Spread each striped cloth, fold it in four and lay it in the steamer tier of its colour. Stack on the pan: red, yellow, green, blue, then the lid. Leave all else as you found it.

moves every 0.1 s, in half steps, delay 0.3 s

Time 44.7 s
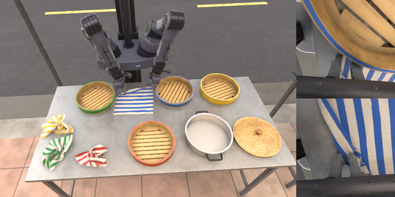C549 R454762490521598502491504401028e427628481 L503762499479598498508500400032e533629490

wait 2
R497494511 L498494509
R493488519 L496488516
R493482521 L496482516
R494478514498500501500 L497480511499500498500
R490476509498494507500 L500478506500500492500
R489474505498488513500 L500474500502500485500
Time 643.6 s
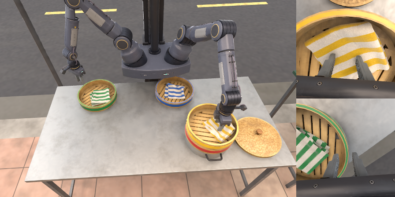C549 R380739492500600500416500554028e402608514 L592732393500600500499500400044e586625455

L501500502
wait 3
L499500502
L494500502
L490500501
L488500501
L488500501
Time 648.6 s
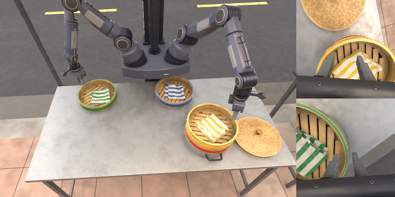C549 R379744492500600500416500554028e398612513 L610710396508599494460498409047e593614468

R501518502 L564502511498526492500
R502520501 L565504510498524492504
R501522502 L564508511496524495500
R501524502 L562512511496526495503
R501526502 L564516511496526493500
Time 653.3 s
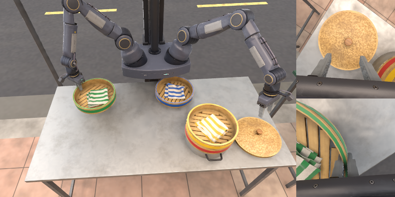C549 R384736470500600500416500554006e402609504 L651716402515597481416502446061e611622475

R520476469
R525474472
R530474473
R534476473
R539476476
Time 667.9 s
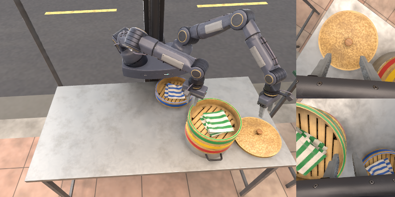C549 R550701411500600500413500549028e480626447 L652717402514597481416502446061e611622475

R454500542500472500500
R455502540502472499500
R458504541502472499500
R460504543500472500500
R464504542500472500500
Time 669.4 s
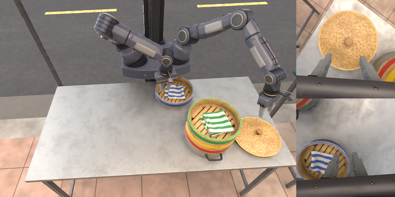C549 R519712445500600500405500467028e451615452 L652716402514597481416502446061e611622475

R485544535500472500500
R489542532500474500500
R492540529500484500500
R495540526500494500500
R501540525
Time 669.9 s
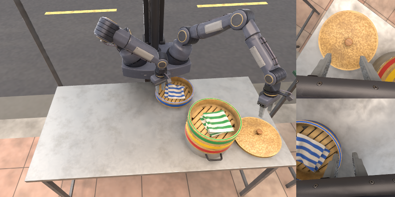C549 R514725455500600500418500443028e454619449 L652716402514597481416502446061e611622475

R502540522
R504538520
R507536519
R505522511
hold
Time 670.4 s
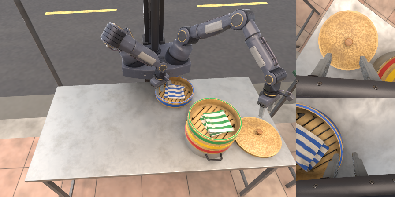C549 R515737461500600500421500439028e462624445 L652716402514597481416502446061e611622475

hold
hold
R499500502
R499502502
R499512502
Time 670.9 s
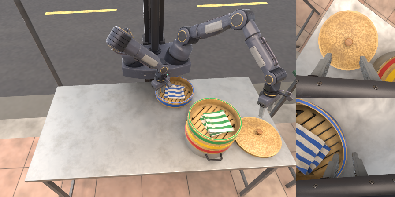C549 R516741463500600500421500439028e465626444 L652716402514597481416502446061e611622475

R501522504499500498500
R501528504
R499530502
R499530502
R499532502e513530486
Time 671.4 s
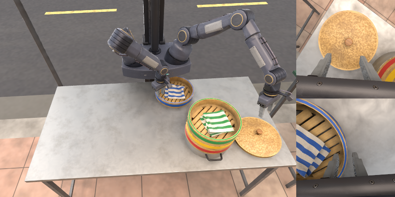C549 R516746463500600500421500439028e468629442 L652716402514597481416502446061e611622475

R498532501
R498534501
R499534502
R499530502
R498518501
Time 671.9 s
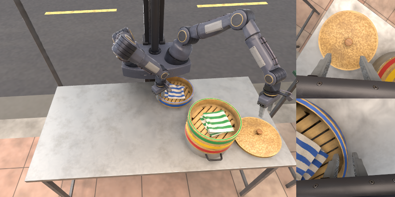C549 R516755463500600500421500439028e472636439 L652716402514597481416502446061e611622475

hold
hold
hold
R499498502500500500472
hold
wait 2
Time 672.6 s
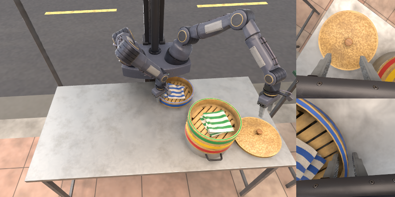C549 R516759463500600500421500439028e474640438 L652716402514597481416502446061e611622475

hold
hold
hold
hold
hold
hold
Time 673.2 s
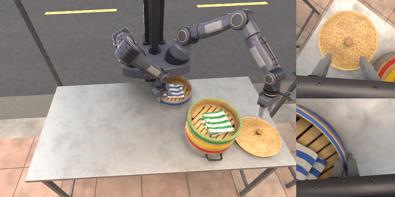C549 R516759463500600500421500439007e474640438 L652716402514597481416502446061e611622475

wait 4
R498494501
R498490501
R499488502
R499488502
R499490502
R499490502501502498500
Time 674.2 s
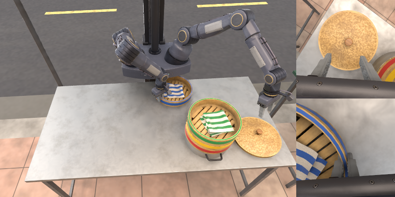C549 R516758463499600499421499439007e474639438 L652716402514597481416502446061e611622475

R496492501
R495496497501504498500
R492498494
R490496488501504498500
R487496483
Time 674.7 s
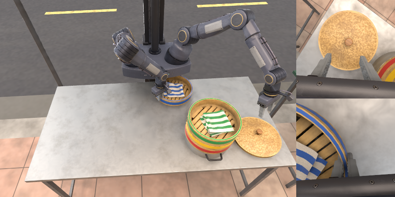C549 R515756463500600499420500441007e472637439 L652716402514597481416502446061e611622475

R483496478501502498500
R480496475501504498500
R479496471
R476496467502504499500
R472498462502504499500
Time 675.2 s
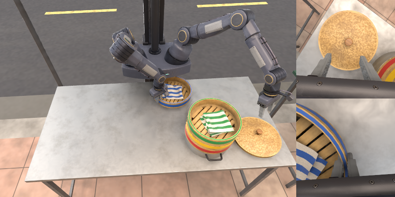C549 R512756457500600500418500443007e466636438 L652716402514597481416502446061e611622475

R472498460499504498500
R471496456499504498500
R468496453501504498500
R467498449501504498500
R466498447499504498500
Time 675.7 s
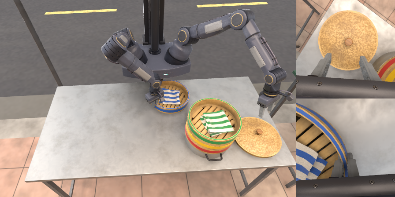C549 R505755446500600500416500446007e457635438 L652716402514597481416502446061e611622475

R467498451
R479496471
hold
R499498502
hold
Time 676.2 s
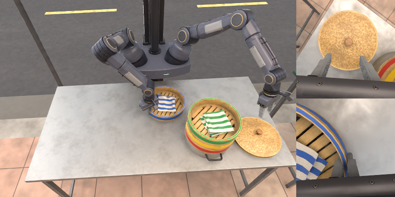C549 R497755433500600500415500448007e447636439 L652716402514597481416502446061e612622475

hold
hold
R501498502
hold
R501498504
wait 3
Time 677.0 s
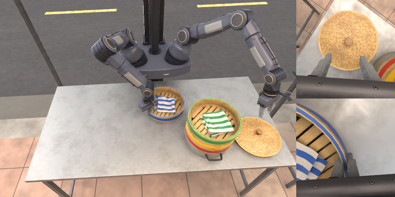C549 R497756433500600499415500448007e447636439 L652716402514597481416502446061e612622475

R486480502501508498500
R472464504501516498500
R468458505502518499500
R471458506504516499500
R473458506501516498500
R474456505501518498500
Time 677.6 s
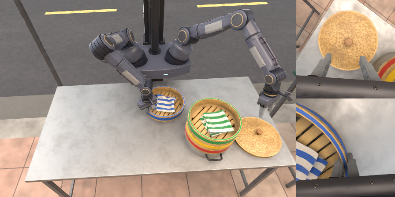C549 R493751434500600500411500455007e443631443 L652716402514597481416502446061e612622475

R479456506502518499500
R481456507502518499500
R488454508502516499500
R492454509502516499500
R495450510499516498500
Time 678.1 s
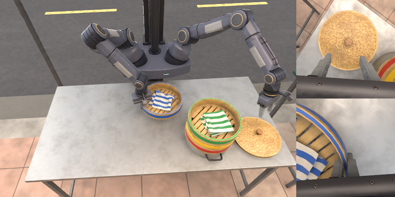C549 R487739435500600501405500470007e435621451 L652716402514597481416502446061e612622475

R497444511499518498500
R498440513501518498500
R500436515501516498500
R500436515499516498500
R500434515499518498500
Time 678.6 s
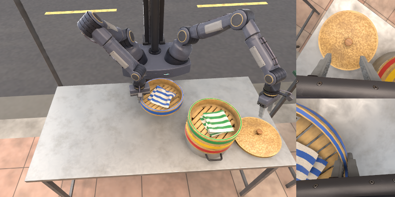C549 R485725437500600501401500486007e432612461 L652716402514597481416502446061e612622475

R500434515501518498500
R500440513502516499500
R501446510500518500500
R503454510499518498500
R502466508501516498500
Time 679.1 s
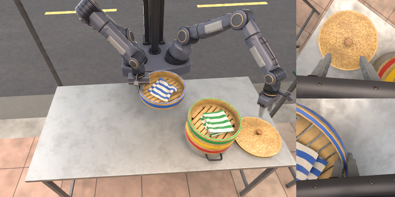C549 R485708440500600501400500503007e430603474 L652716402514597481416502446061e612622475

R504476505501516498500
R511484501499516498500
R520492496499514498500
R531496491499514498500
R542496486499514496500e519514463
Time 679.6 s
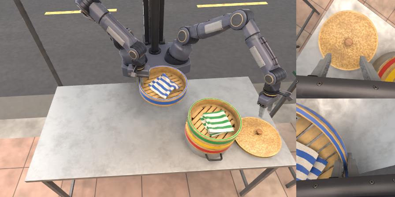C549 R486698442500600501402499519007e431599480 L652716402514597481416502446061e612622475

R553494481497514497500e527518457
R557494479499512496500
R535496490499506496500
R510498497
hold
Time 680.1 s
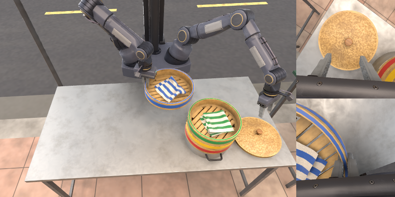C549 R497697438500600501406499533007e438603470 L652716402514597481416502446061e611622475

hold
hold
R499496502499502498500
R513496496499504498500
R541496484499510498500
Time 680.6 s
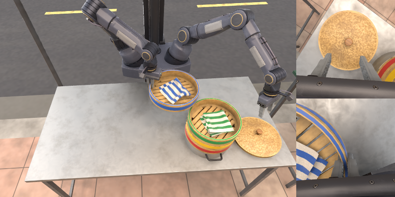C549 R500697437500600501406500534007e438603469 L652716402514597481416502446061e612622475

R558496477499514498500
R560498476499514496500
R553498476497510497500
R548496478498506499500
R549496475499504496500
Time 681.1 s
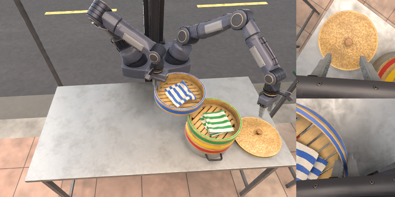C549 R511697432500600501410499544007e447606462 L652717402514597481416502446061e612622475

R550498471499504496500
R548498472
R552496470497504497500
R549496469497504497500
R547496470499504498500
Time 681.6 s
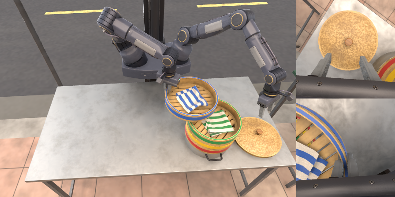C549 R526697424500600501412499548007e459611455 L652716402514597481416502446061e611622475

R547498470
R544498471497504497500
R542496473497504497500
R537496477499504496500
R532498480
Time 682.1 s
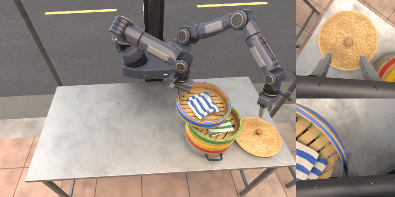C549 R539697415500600501414499551007e472618450 L652716402514597481416502446061e611622475

R527496484497504497500
R521496488
R518500491
R516502491499500498500
R514506492
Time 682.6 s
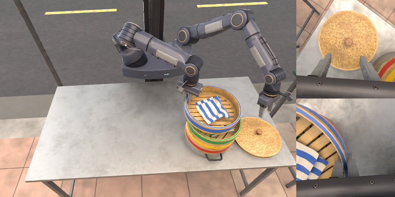C549 R548697410500600500416500554007e480624448 L652716402514597481416502446061e611622475

R512508492
R511510495
R509510495
R506510498
R502508499
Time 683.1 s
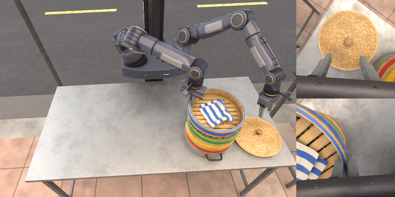C549 R552700407500600501416499554007e485628447 L652716402514597481416502446061e611622475

hold
R499498502
hold
hold
hold
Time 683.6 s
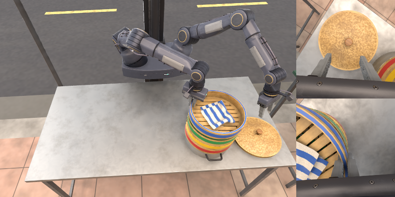C549 R553702407500600501416500554007e487630446 L652716402514597481416502446061e611622475

R498496501
hold
R498496501
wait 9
R499498502
R499500504
R499502504
R499502502
R497502503497500497500
hold
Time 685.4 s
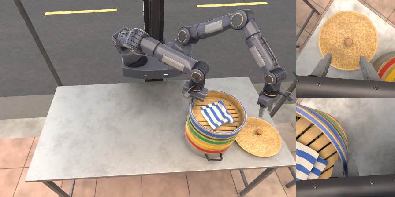C549 R553703407500600501416500554007e487630446 L652716402514597481416502446061e611622475

R499500502
R500502500
R498502501
R499502502
R499502502
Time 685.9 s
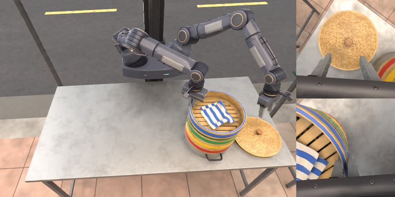C549 R553704407500600500416500554007e486630446 L652716402514597481416502446061e611622475

R498502501
R498502501
R499502502
R499502502
R499502502
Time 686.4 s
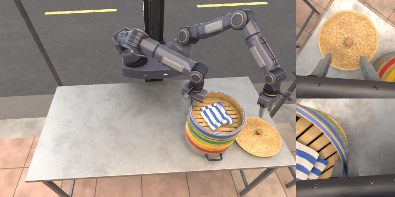C549 R553706407500600500416500554007e486630446 L652716402514597481416502446061e611622475

R498504501
R498504501
R499504502
R499496502
hold
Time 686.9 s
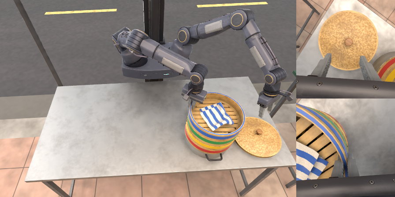C549 R553707407501600500416501554007e486631446 L652716402514597481416502446061e611622475

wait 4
R498498501500500500521
hold
hold
R499498502
hold
hold
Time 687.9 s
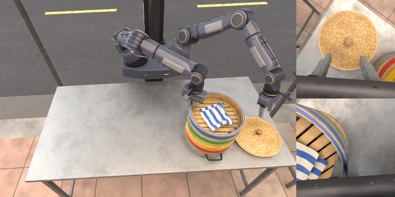C549 R553707407500600500416500554008e486631446 L652716402514597481416502446061e611622475

hold
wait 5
R499480502
R499462502
R497456503
R496456501
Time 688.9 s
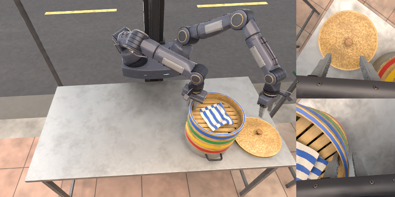C549 R553705407500600500416500554028e486630446 L652716402514597481416502446061e611622475

R496456501500498500500
R499458502
R499458502
R499460502
R497474503
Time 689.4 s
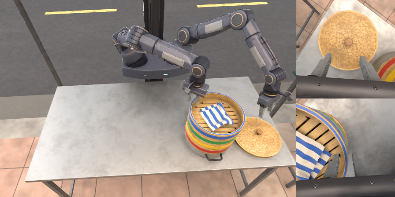C549 R553694407500600500415500553028e486627448 L652716402514597481416502446061e611622475

R497490503
hold
hold
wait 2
R497500503
hold
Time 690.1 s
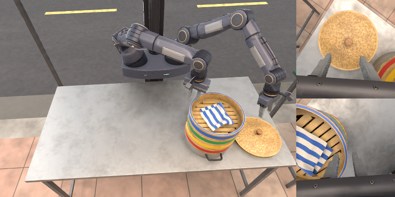C549 R553688407500600500415500553028e487625449 L652716402514597481416502446061e611622475

hold
R467496514498500501505 L499514496
R434494525498500501511 L500532492501500502500
R423492529 L499538490
R427492527502500499516 L501536489501500502500
R429492527 L504534491502500501500
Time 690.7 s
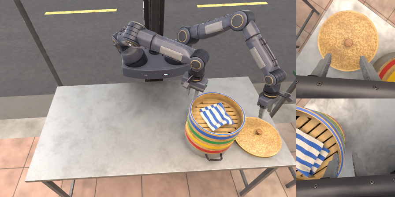C549 R546688410500600499415500553028e479621450 L652720401514597481416501446061e612625473

R429494527500500500510 L502534491
R431494526 L500532492501500502500
R433494526501500502506 L500530494
R434496523 L502528493501500502500
R436496523502500499505 L502528493
